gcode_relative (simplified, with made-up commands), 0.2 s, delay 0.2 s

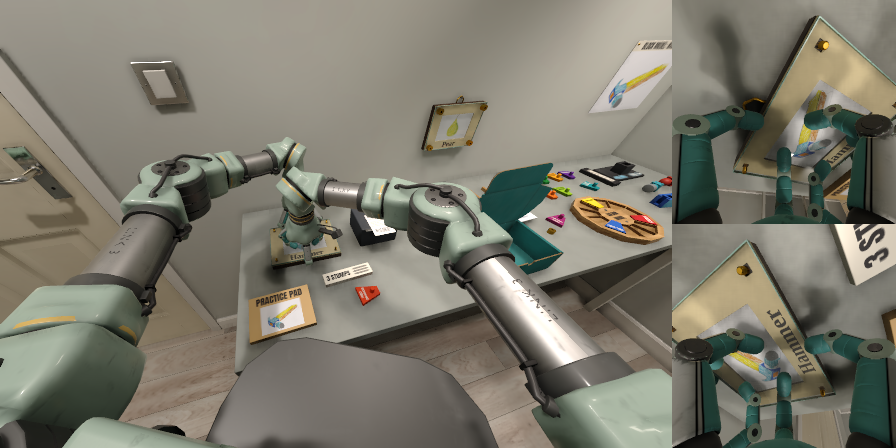R 520 179 26, 13 6 -99, -81 59 -7, 48, tips 0 -32 132, 28 17 133, -28 16 132. L 607 218 25, -13 -6 -99, -10 -99 7, 48, tips 0 32 133, 28 -16 132, -28 -16 133. Base. Camera 110 17 525, 73 13 -67, 17 -98 0

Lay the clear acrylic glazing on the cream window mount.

T1 G91 G1 X0.0 Y0.0 Z0.0 A0.0 B0.0 C0.0 S33.4
T2 G91 G1 X-0.2 Y0.6 Z-0.1 A0.0 B0.0 C0.0 S33.6
T2 M100 (index) 0.5 0.9 0.6
